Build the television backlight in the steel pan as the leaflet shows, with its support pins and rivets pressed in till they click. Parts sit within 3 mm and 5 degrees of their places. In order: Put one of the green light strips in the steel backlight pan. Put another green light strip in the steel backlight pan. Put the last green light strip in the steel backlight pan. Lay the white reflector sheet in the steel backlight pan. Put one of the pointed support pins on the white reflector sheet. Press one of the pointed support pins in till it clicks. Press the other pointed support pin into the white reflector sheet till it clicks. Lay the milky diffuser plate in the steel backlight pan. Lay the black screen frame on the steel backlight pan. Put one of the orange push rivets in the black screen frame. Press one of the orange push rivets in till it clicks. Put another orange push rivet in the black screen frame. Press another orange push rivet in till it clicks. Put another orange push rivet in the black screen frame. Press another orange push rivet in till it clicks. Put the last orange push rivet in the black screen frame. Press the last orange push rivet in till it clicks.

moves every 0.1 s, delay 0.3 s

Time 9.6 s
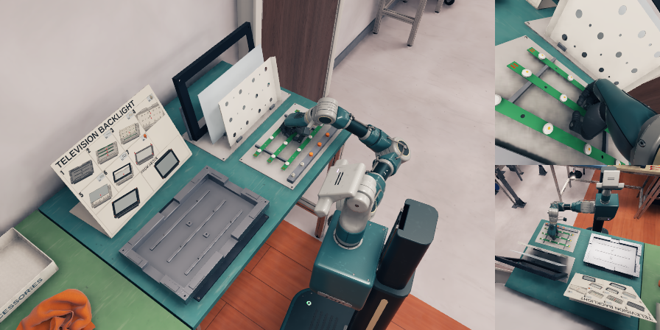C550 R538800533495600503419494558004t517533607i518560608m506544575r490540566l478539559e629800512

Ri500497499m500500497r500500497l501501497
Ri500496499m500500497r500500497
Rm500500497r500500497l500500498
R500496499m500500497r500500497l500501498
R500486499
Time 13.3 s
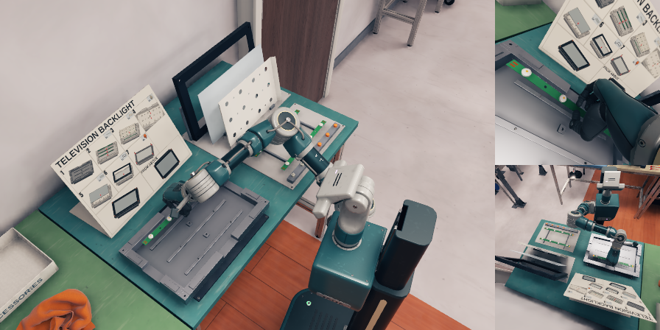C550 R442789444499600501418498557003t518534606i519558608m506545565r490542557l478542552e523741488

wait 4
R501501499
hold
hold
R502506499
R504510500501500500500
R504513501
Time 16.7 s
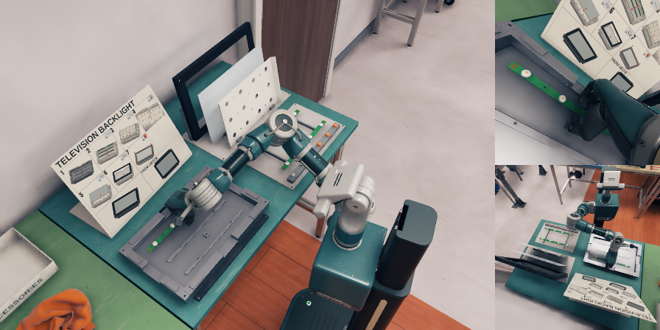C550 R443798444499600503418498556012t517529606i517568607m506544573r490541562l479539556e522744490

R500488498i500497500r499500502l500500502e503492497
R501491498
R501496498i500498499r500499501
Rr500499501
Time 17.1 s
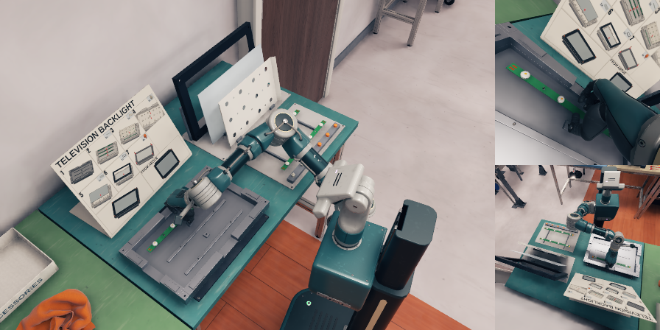C550 R443796444499600502418498557012t517528606i517569608m506544574r490541564l478539558e522744489

Rl501500500
Ri500499500
R501494499
R501483499
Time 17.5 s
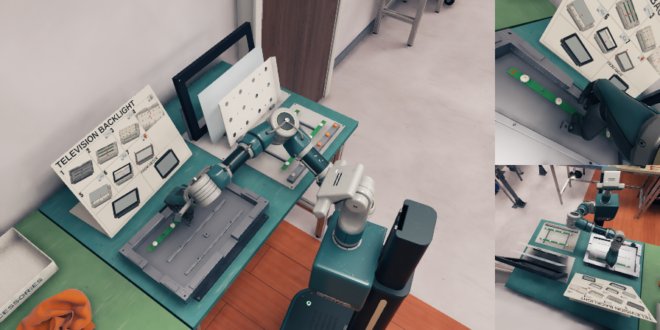C550 R443793444499600502418498557011t517529606i517566608m506544574r490540566l478539560e523742489

R505473504
R512468512
R522474523500500501500e526489518
R530486533e534495529
R535497540e539502535
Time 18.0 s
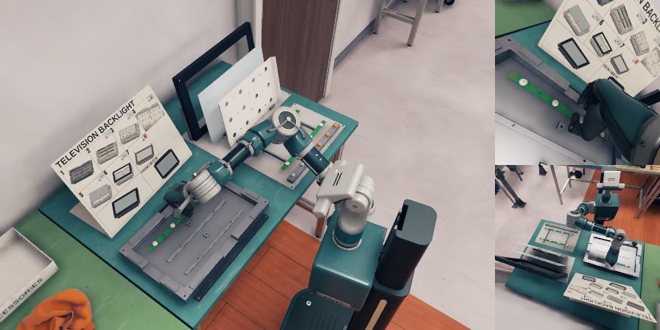C550 R444787445499600502418498557011t517529606i517565608m506544574r490540566l479539560e524740489

R537501542e541507535
R537501541501500500500e543509533
R537500540e544511530
R537501540e545513528
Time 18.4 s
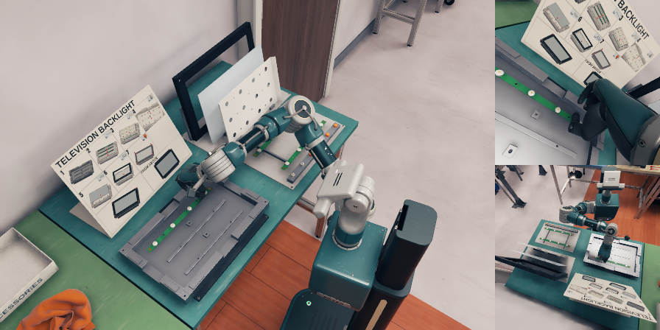C550 R455780458498600502418497557011t517529606i517565608m506544574r490540566l479539560e537738500

R537501540500500500500e547516526
R537500540e548519523
R537500540e548521519
R537501540e548523516
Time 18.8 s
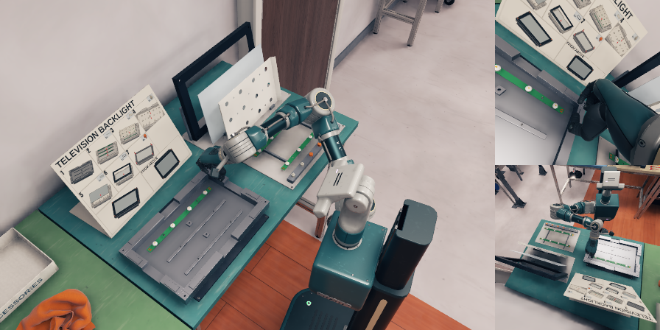C550 R469780475498600503418496556011t517529606i517565608m506544574r490540566l479539560e555743513

R536501540501500500500e547525513
R536501540e546526510
R537500541
R537500541500500501500
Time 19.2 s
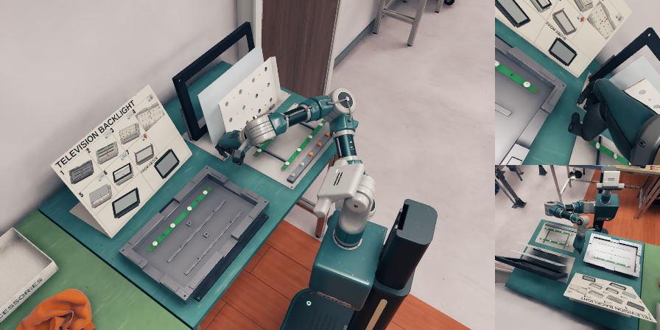C550 R484780492497600503418496556011t517529606i517565608m506544574r490540566l479539560e575751521

R537501540
R536500540
R536500540
R537500541
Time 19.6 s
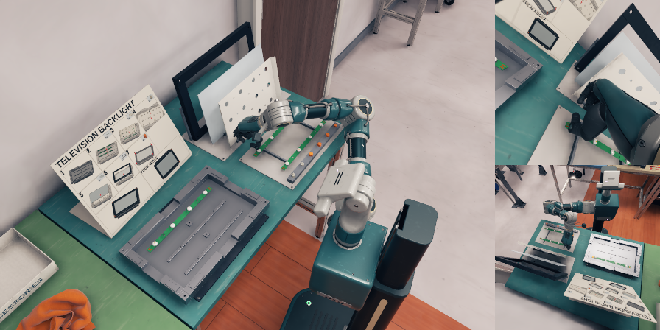C550 R499780510496600503417495556011t517529606i517565608m506544574r490540566l479539560e593763525

R537500541501501500500
R533506536
R526516528
R517523517500500500500
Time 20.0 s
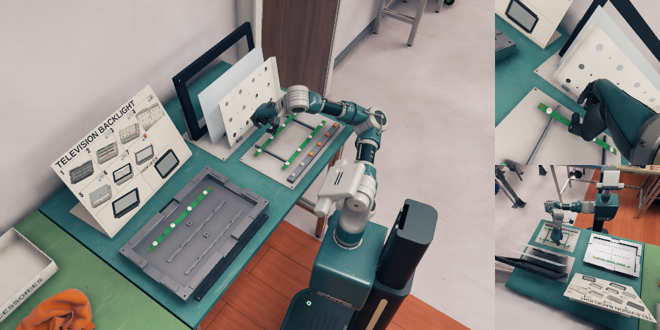C550 R514780527496600503418495556011t517529606i517565608m506544574r490540566l479539560e607775524

R508525507
R502520500
hold
hold
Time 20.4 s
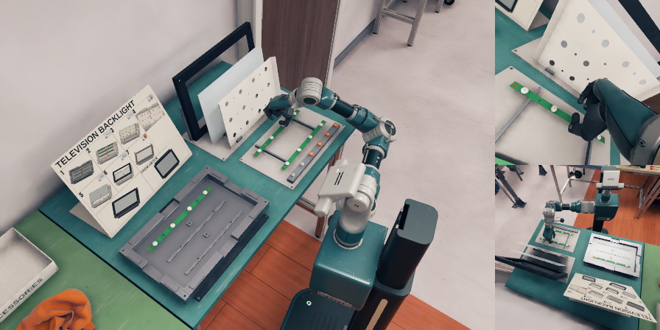C550 R525786540495600503418494557011t517529606i517565608m506544574r490540566l479539560e616784521

hold
hold
hold
R500508500
R500515500
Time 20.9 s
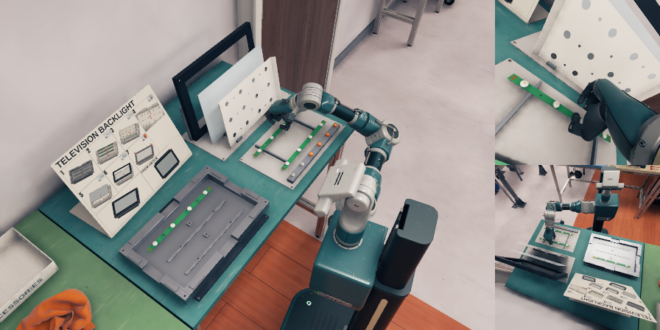C550 R525791540495600503418494557011t517529606i517565608m506544574r490540566l479539560e618786520

R501519500e505510496
R501517500
R501514500
R500513498
R500507498
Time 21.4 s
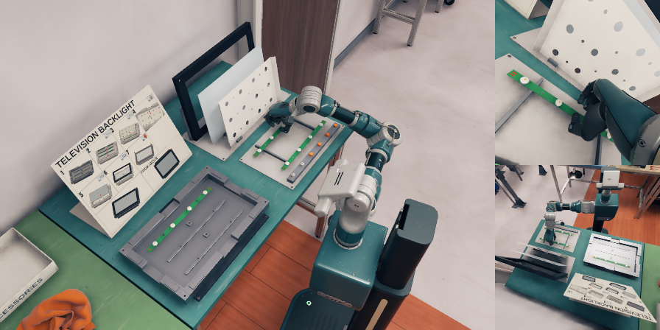C550 R525795540496600503418495557011t517529606i517565608m506544574r490540566l479539560e620788519

hold
hold
Rt500503500i500497500
Rt500505500i500495500
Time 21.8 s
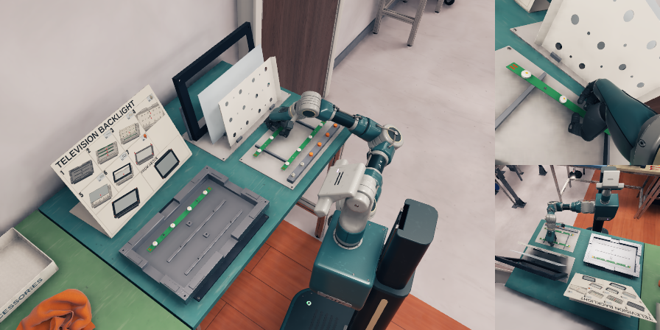C550 R525800541495600503418494557011t517529606i517565608m506544574r490540566l479539560e621790518

Ri501495500
Ri501495500
hold
Rt500499499i500498499r500500499l500500499
Rt500501498i500497497m500500497r500500497l500500497
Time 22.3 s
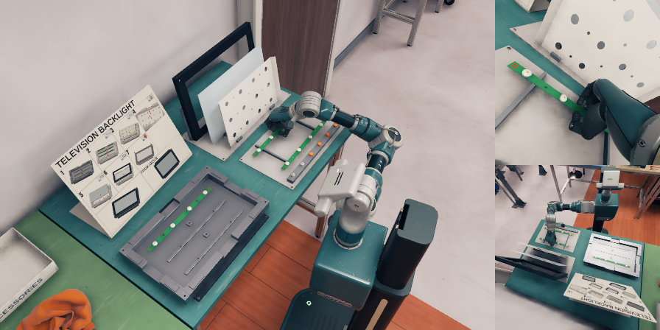C550 R525800541495600503418494557004t517533607i518560608m506544574r490540566l479539560e621790518

Rt501502498
Rt501504499i501496499m500500497r500500497l501500497
Rm500500497r500500497
Rm500500497l501501498
R500500499m500500497r500500497l500500498
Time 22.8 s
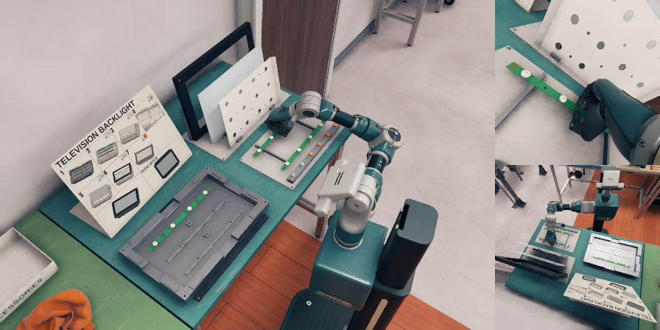C550 R525800541495600503418494557003t517533605i518559607m506544572r490540564l479539557e621790518

R500491499m500500497r500501497l500500498
R500479499
R498465496m500500497l500501498
R495460490
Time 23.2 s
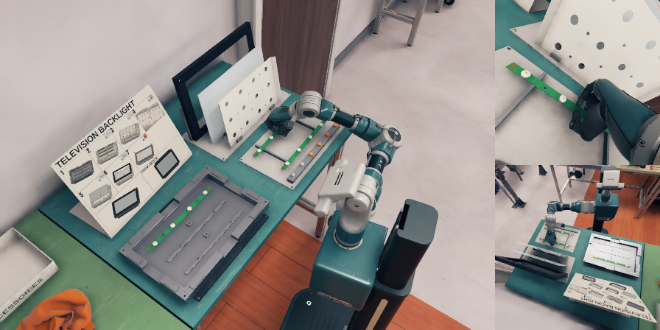C550 R525800541495600503418495557003t518533606i519559608m507544568r490540560l479540554e621790518

R486468476m500501499r500501499l500501499
R477482462
R470494453500500499500
R469498451
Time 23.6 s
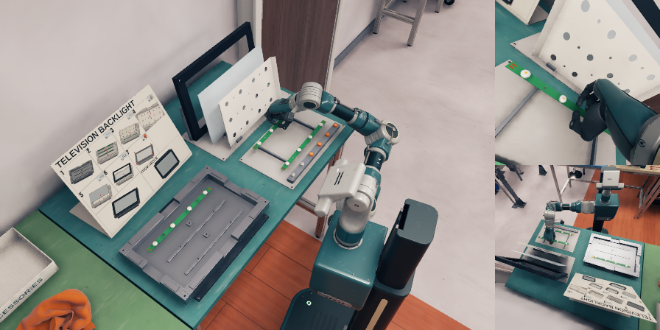C550 R524788539495600503418494557003t518533606i519558608m507544565r490541558l478541552e617785521

R469500450e472470505
R469501450
R469500450500500500500t500504498i500495498r500501500
R469501450499500499500
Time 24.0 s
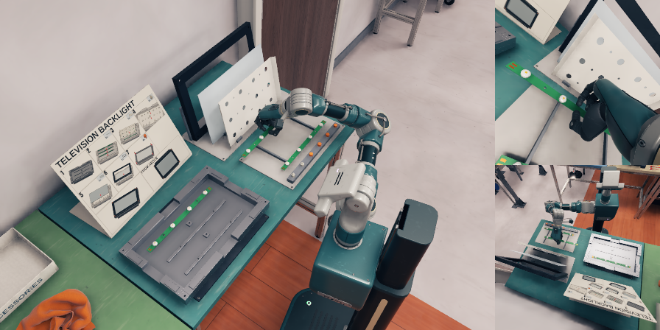C550 R513783522496600503418495557003t518533606i519558608m507545565r490541558l478541552e607775524

R469500450
R469500450e456468493
R469501450e455467488
R469500451e454469485
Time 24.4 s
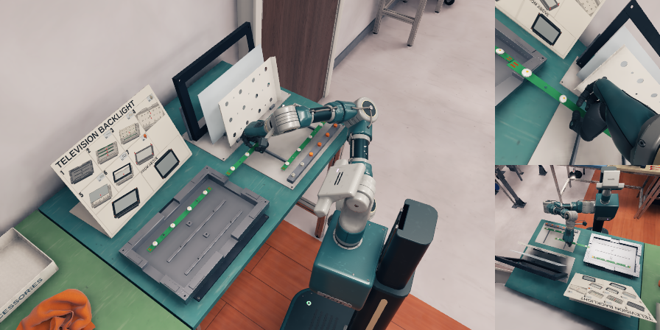C550 R501783502497600503418496557003t518533606i518558608m507545565r490542558l478541552e592762525

R469500451e451472481
R468500451499500500500e451474478
R469501450e451477474
R469501450e452480470
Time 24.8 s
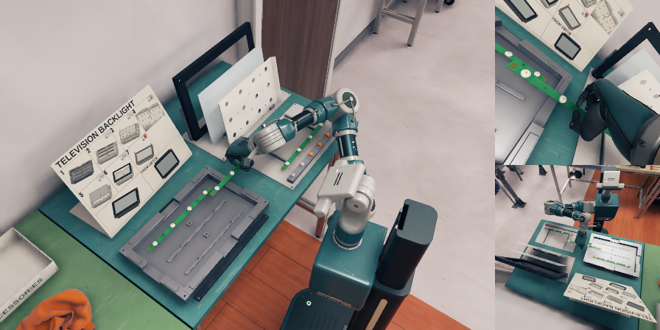C550 R488783482497600503418496557003t518533606i518558608m507545565r490542558l478541552e573749520

R469501450e454483467
R469500450500499500500e456486465
R469500450e457489462
R470502452499500500500e460492462
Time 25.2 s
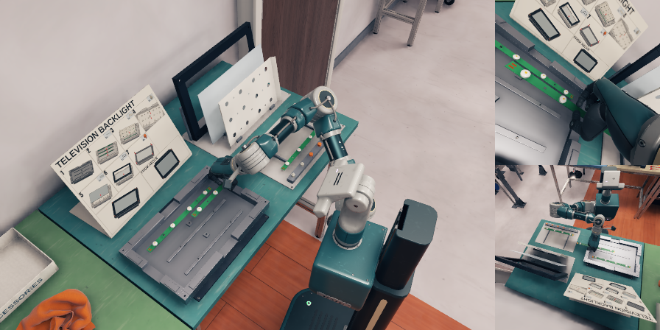C550 R475783462498600502418497557002t518533606i518557608m507545565r490542558l478541552e552739509

R474510458e466497467
R480519468
R489525482500500500500
R497524493
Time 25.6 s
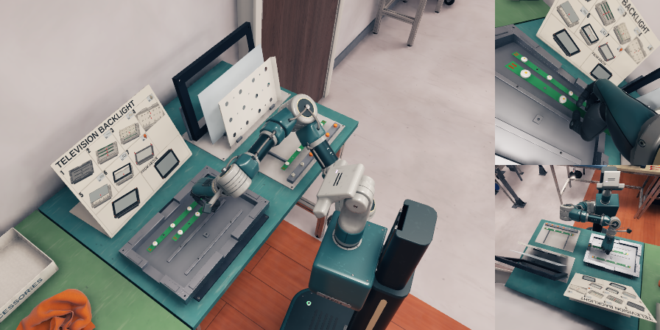C550 R462783442498600502418498557002t518533606i518557608m507545565r490542558l478541552e534734493

R501516499
hold
hold
hold
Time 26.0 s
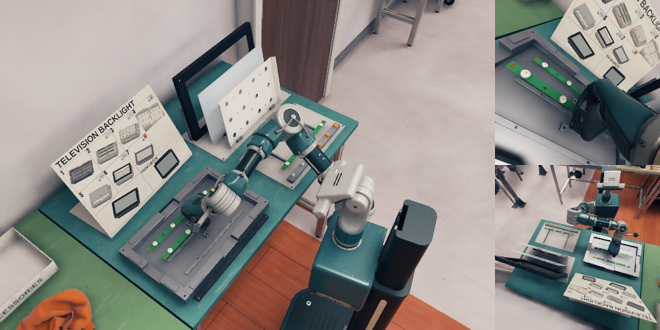C550 R457791433499600501418498557002t518533606i518557608m507545565r490542558l478541552e526736487

hold
R500507499
R500513500501500499500
R500515500
R501511499
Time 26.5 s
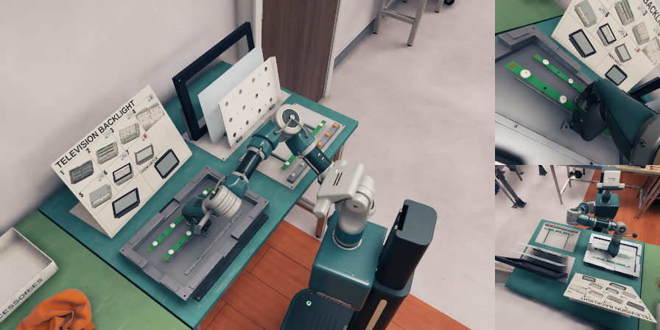C550 R457793433498600501418498557002t518533606i518557608m507545565r490542558l478541552e525737487

R501506499
hold
hold
hold
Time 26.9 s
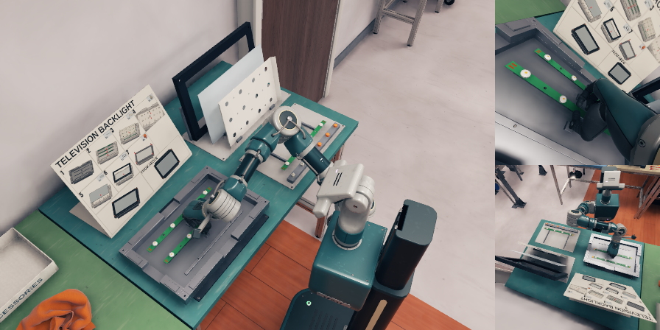C550 R457798434499600502418499557002t518534606i518557608m507545565r490542558l478541552e524739487

hold
Rt500502499i500498499
Rt501500500i500499500
Rt500499500i500501500
Rt500498501i500502500
Rt500497500i500503500
Rt500496500i499503500
